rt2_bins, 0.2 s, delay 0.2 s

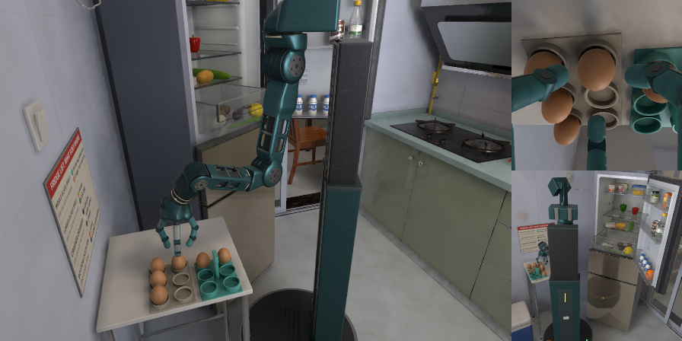R 377 271 904, 2 18 -98, -99 17 2, 56, tips 0 -36 153, 31 18 152, -31 18 153. Base. Camera 16 1031 1529, 14 -90 -42, -99 -14 -2

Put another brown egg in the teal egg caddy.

0 127 130 117 128 128 128 174 128 133 129 125 127 129 132 125 129 128 128 128
